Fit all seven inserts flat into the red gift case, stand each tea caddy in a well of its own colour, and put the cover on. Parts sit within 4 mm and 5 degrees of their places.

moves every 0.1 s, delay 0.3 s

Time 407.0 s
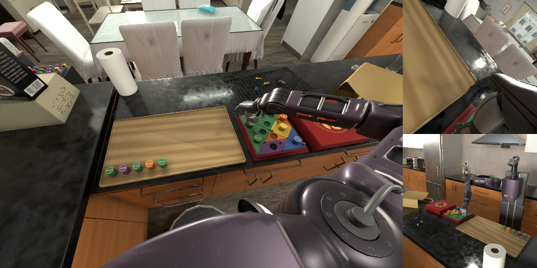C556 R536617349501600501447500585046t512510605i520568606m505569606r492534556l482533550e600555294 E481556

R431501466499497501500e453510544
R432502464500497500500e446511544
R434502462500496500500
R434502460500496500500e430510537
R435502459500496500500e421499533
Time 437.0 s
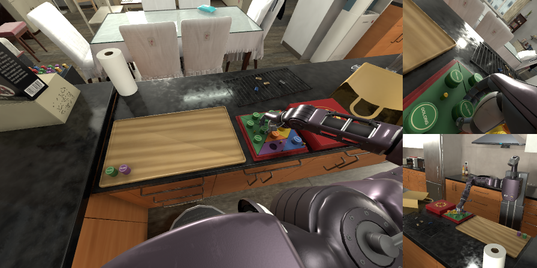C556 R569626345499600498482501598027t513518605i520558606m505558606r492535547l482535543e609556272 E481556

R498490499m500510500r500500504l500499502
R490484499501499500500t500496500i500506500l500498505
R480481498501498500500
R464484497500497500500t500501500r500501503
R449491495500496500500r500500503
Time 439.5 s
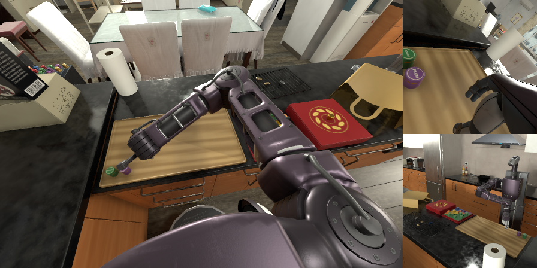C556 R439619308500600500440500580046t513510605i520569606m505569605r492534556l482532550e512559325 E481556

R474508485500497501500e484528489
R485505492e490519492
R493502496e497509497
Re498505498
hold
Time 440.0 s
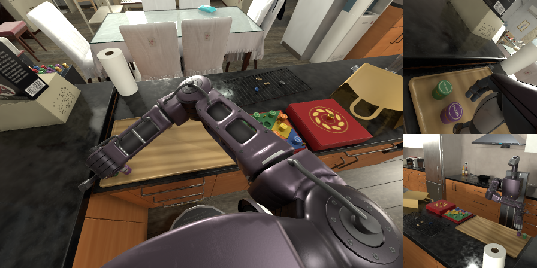C556 R424621300500600500436500577046t513510605i520569606m505569605r492534556l482532550e495560317 E481556

hold
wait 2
R501500499
hold
R501500499
hold
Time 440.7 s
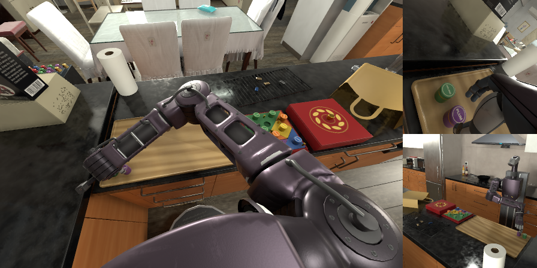C556 R424622300500600500435500576046t513510605i520569606m505569605r492534556l482532550e495561317 E481556

hold
R500506499t500505500i500495500m500495500
R500512498e501514498
R500515498t500505500i500494500m500495500e501518497
R501514499t500504500i500493500m500494500e504519498
R500509499t500504500i500493500m500495500e503515498
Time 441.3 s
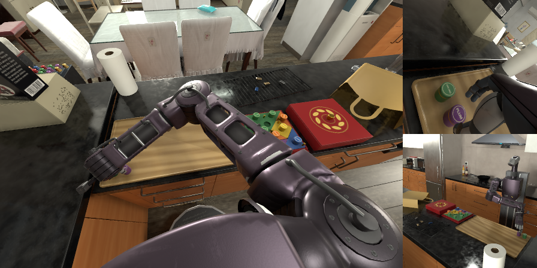C556 R424623300500600500435500576042t513512605i520566606m505567606r492534556l482532550e495563317 E481556

R500505499t500504500i500492500m500494500e503513498
Rt500505500i500492500m500494500
R500501499t500500499i500498499m500494500
Rt500502500i500497499m500499500
Rt501508499i499494499m500498499r500500499
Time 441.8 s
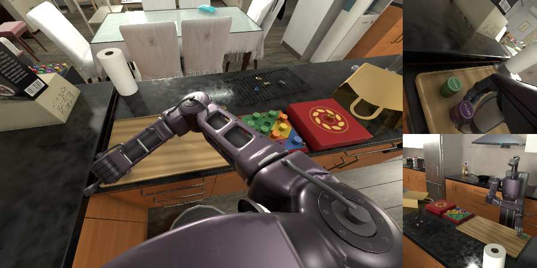C556 R424628299500600500435500576028t513517605i520557606m505558606r492534556l482532550e497570316 E481556

Rt501513498i499492498m500497498r500500498l500501498
Rt501516497i499491498m500495498r500500497l501500498
R500496500l501500498
R500490500r500500498l501500498
R500480500t502514497r500500498l500500498e498482504
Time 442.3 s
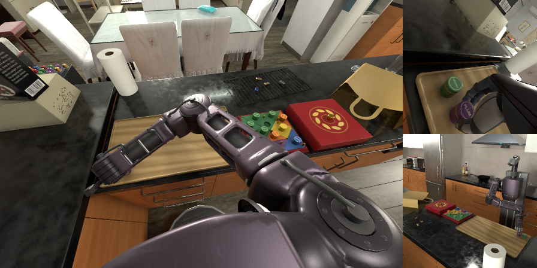C556 R424628299500600500435500576025t512517605i521555606m505556605r492534554l482533548e497570316 E481556

R501472500i498491497r500500498l500500498e498470506
R507470503e503468508
R515474508r500500498l500500498e515475512
R529484517e528475517
R542492525e536466519
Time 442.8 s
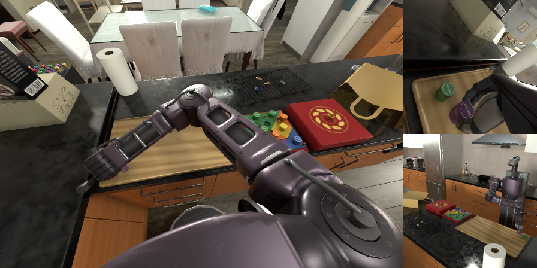C556 R425618300500600500435500576025t512517605i521555606m506556605r492533551l483533546e497561318 E481556

R554496532t503514497r500501498l500501499e548458519
R561496534e558466517
R565496534e568478514
R566496533
R566497530r499501499l500501499
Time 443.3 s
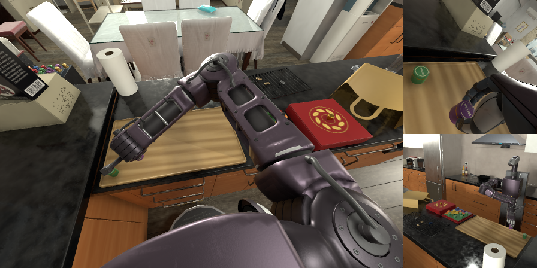C556 R448613314499600500435499576025t513517605i521555606m506556605r492534548l482534543e516546326 E481556

R567498528
R566498524
R567498521500500499500
R568498517
R568499514
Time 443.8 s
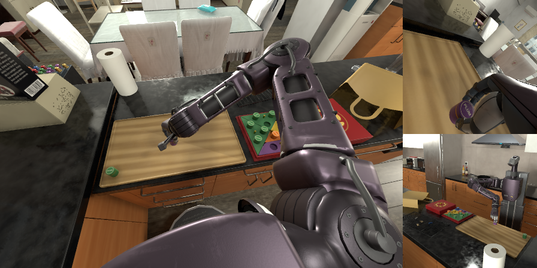C556 R479613328499600500435499576025t513517605i521555606m506556605r491535547l482535543e552543327 E481556

R568500509
R569500506e570516444
R570500502e566521435
R571501500e557522428
R571501497
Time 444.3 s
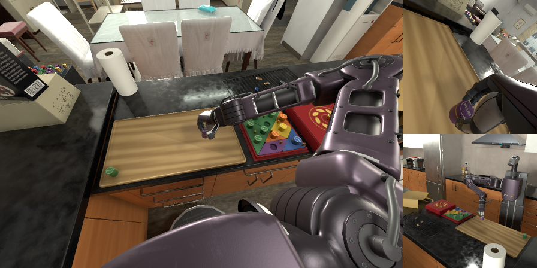C556 R509612333500600500435500576025t513517605i521555606m506556605r491535547l482535543e588546308 E481556

R572502494
R572503490
R572503488e518517426
R569503487e510513435
R563503487e504509447
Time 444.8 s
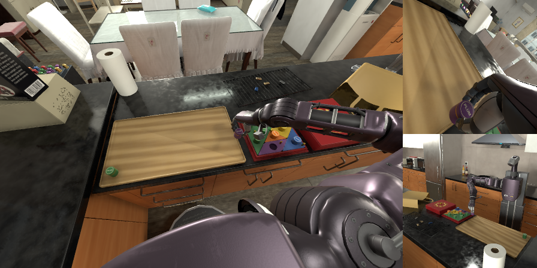C556 R543613332499600500436500576025t513517605i521555606m506556605r491535547l482535543e609555273 E481556

R553507489e501507460
R542509491
R528508494
R517506496
R507503499
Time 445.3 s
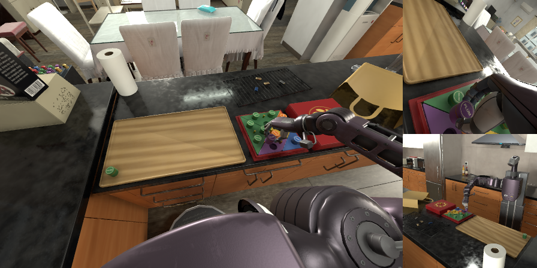C556 R571616326499600500435499576025t513517605i521555606m506556605r491535547l482535543e611560249 E481556

R502501500
hold
hold
hold
hold
R497500500
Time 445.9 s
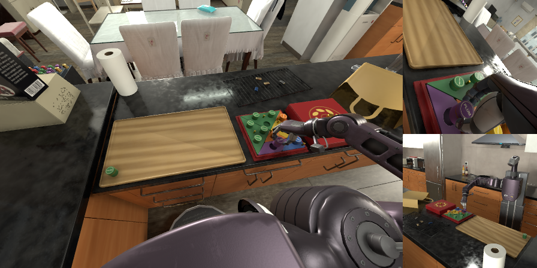C556 R576617325500600500435500576025t513517605i521555606m506556605r491535547l482535543e611560247 E481556

R497500501
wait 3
R498507502494500500500
R498514504489500500500
R498516505489500500500
R499512503493500500500
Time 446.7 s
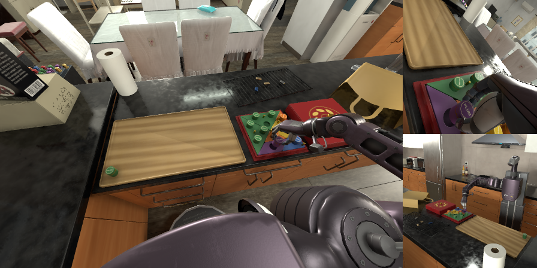C556 R576617325500600500435500576025t513517605i521555606m506556605r491535547l482535543e611560248 E481556

R499507501498500500500
R499503500502500500500
R499502499506500500500
R499503497508500500500
R499505496508500500500
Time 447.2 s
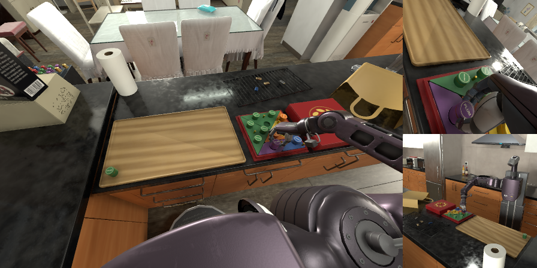C556 R576623326500599488435509576025t513517605i521555606m506556605r491535547l482535543e612558255 E481556

R498505497506500500500
R498504499504500501500
hold
hold
hold
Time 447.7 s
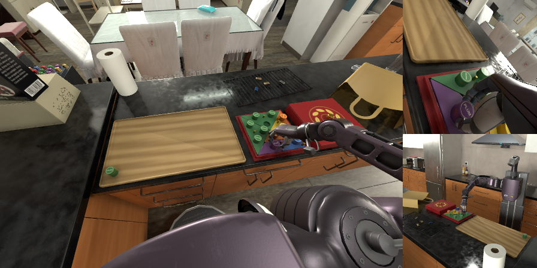C556 R575625326499600499435501576025t513517605i521555606m506556605r491535547l482535543e612560250 E481556

R499500500t501511498i499493499m500496499r500501500
R499501500t500504500i500498500m500499500
Rt500499500i500501500m500501500r500499500
R499499500t500497500i500503500m500503500r500499500
R499495500t500495499i500505499m500505499
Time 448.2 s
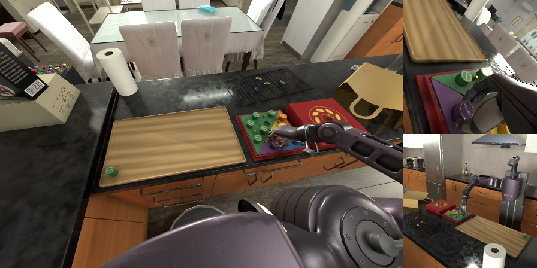C556 R575626326499600500435499576026t513517605i521556606m506556606r491536547l482535543e612560250 E481556

R497490500t500489500i499514499m500512500r500500503l500500502e500501496
R490484500500499499500t500494500i499511499m500510500r500499503l500499503e500500498
R480481500500498499500t500498500r500499506l501498505e500499503
R464485501500495500500t500502500i500501500l500499503e501497512
R449492501500493500500e500497525
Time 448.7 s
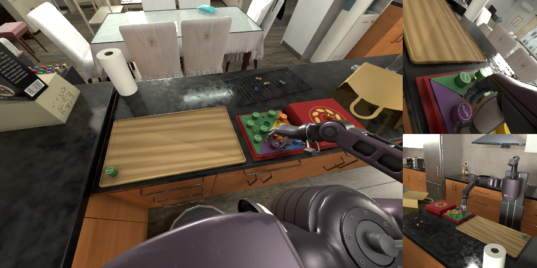C556 R574623326499600500435499576047t513508605i520568606m506567605r492534549l482534544e611560249 E481556

R435496501500491500500r500500502l500500501e499494539
R426497501500491500500r500500502e495491553
R423497500500490500500l501500501
R422497499500490500500l500500501
R421497496500489500500l500500501
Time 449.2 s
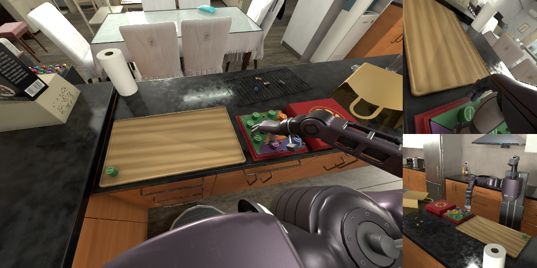C556 R551618326500600500427500568046t513510605i520569606m506569605r492534555l482533548e611558263 E481556

R421498495500490501500l500500501
R421498494500490501500
R422499492500490501500l501500501
R423499490500490500500
R424500488500490501500
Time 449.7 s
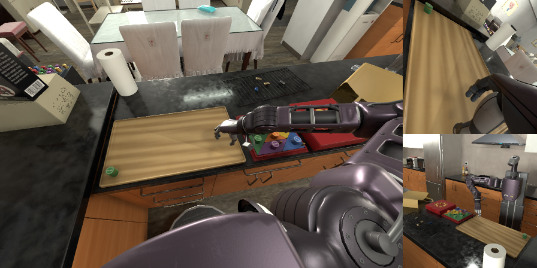C556 R514617324500600500416500555046t513510605i520569606m506569605r492534555l482533549e596551299 E481556

R424500486500490501500
R425500485500490501500
R425500483500490500500e424503528
R426501482500490500500e424504519
R426502479500490500500e423504511
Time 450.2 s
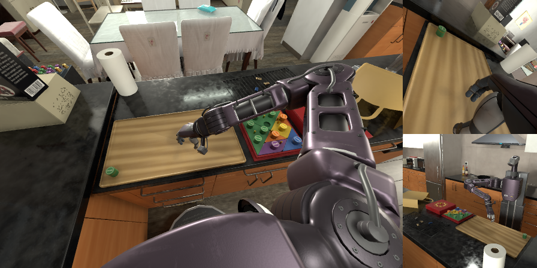C556 R475617318500600500408500538046t513510605i520569606m506569605r492534555l482533550e563553324 E481556

R426502478500490500500e423505503
R426503476501490500500e424504496
R428502477501490501500e430504490
R431502476500490501500e433504484
R437503478500491501500
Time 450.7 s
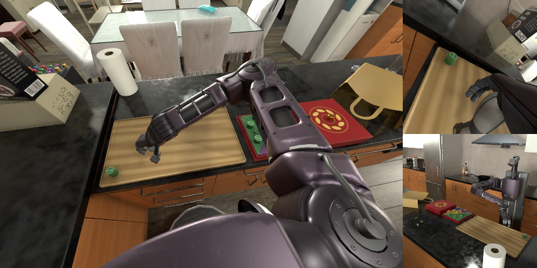C556 R444618308501600499403501524046t513510605i520569606m506569605r492534555l482533550e526554328 E481556

R446505481500493501500e452516480
R458507486501495501500e466526482
R472507491500496500500e481525487
R483505495e489518491
R492502498
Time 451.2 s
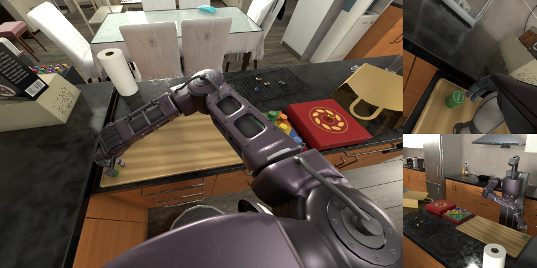C556 R416621298501600500401501510046t513510605i520569606m506569605r492534555l482533550e500559320 E481556

R497501499501500501500
hold
R501500500
hold
R501503500t500505500i500495500m500495500
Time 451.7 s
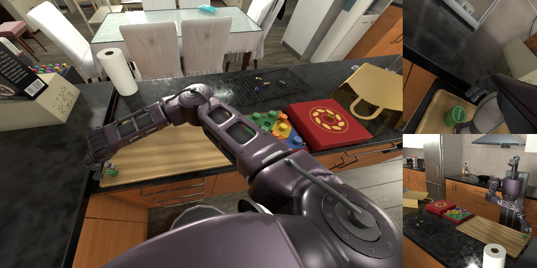C556 R411622297500600500400500508046t513510605i520569606m506569605r492534555l482533550e497564318 E481556

R501508499
R501513499i500495500m500495500e503515498
R501514499t500504500i500494500m500495500e503519497
R500512499t500505500i500494500m500495500e504518497
R500507499i500494500m500495500e502514497
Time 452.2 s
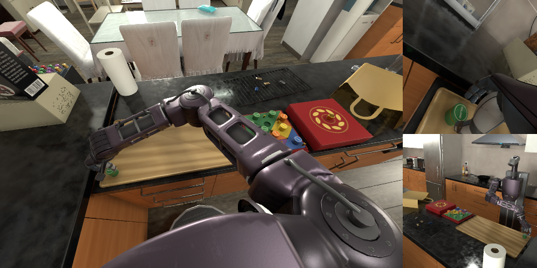C556 R412625297500600500400500508037t513514605i520564606m506564605r492534555l482533550e497566317 E481556

R500503499t500505500i500494500m500495500e502509498
Rt500501500i500498500m500495500
Rt500503499i499498499m500499499
Rt500508498i499496499m500498499r500500499l500500499
Rt501513497i499494498m499496498r500500497l500500498
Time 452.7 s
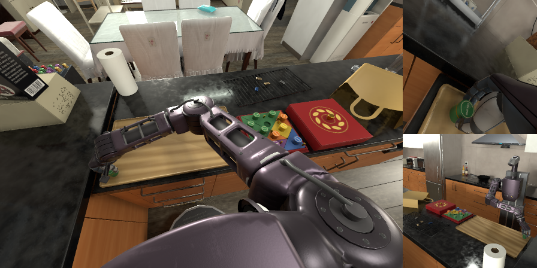C556 R412628297500600500400500508027t513517605i520558606m506558606r492534555l482533550e498572316 E481556

Rt501514497i499493498m499495498
R500498500m500494498l501500498
R500493499r500500498l501500498e500501500
R500485499r500500498e501503500
R499475499r500500498l500500498e503502501
R504471501e505497504
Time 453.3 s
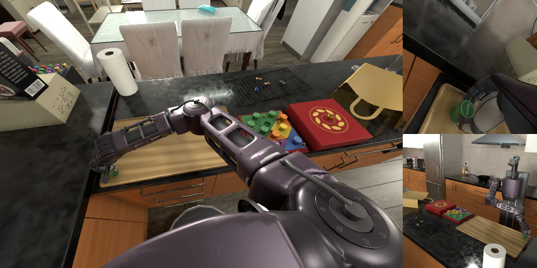C556 R412628297500600500400500508026t512519604i520557605m505557605r492534553l483533547e498572316 E481556

R511472504500501500500r500500498l500500498e511490509
R524479508500503500500
R538487512500506500500
R552494517500507500500r500501498l500501499
R562497521500508500500
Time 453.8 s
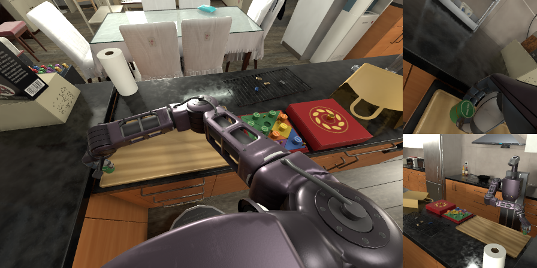C556 R414616298500600500400500509026t512519604i520557605m506557605r492533550l482533545e503570319 E481556

R567498523500509499500
R570497524499510499500e570494510
R570497524499510499500
R570498524500509499500
R570498524500509499500
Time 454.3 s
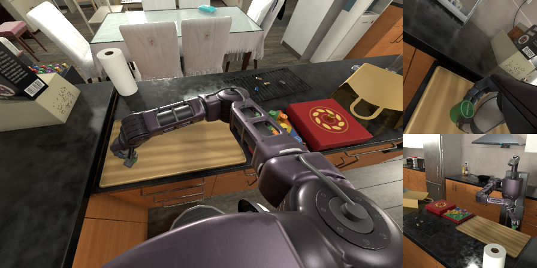C556 R441613307500600500402500522026t512519604i520557605m506557605r492534548l482534543e530570326 E481556

R571498524500509499500
R570499524500510499500e574487476
R570500523500510499500e572485469
R569500523500510499500e566483464
R570500524500509500500
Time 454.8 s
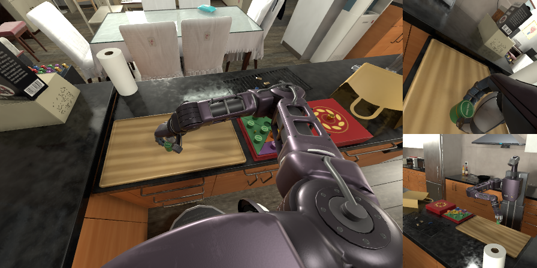C556 R474612319500600500407500536025t512519604i520557605m506557605r492534548l482534543e566566321 E481556

R569500524500509500500
R570500524500510500500
R569500524500510499500
R568501524499510499500
R568502524500509499500
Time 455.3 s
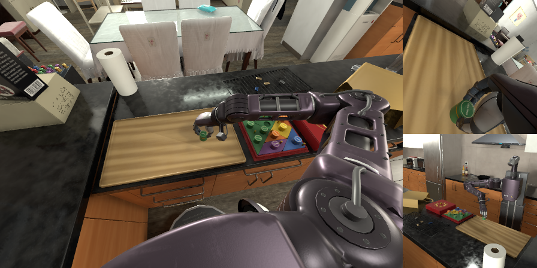C556 R507612331499600500414499550025t512519604i520557605m506557605r492534548l482534543e594559301 E481556

R569502525500509499500
R570502525500509499500
R569502524500510500500
R567502523500510500500
R563502522500509499500
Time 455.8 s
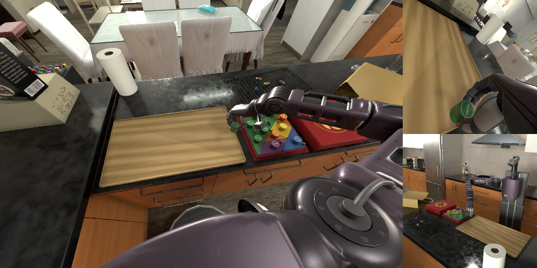C556 R543613344500600500423500564025t512519604i520557605m506557605r492534548l482534543e605553283 E481556

R556505520500507499500
R545508516501506499500
R532509512501505499500
R520506507
R511504504
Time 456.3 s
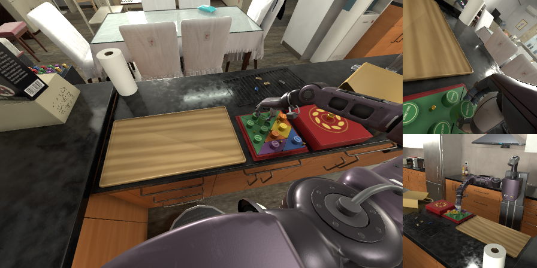C556 R570615353500600499432500573025t512519604i520557605m506557605r492534548l482534543e607551278 E481556

hold
R500500500500501500500
hold
hold
R499507502494500500500
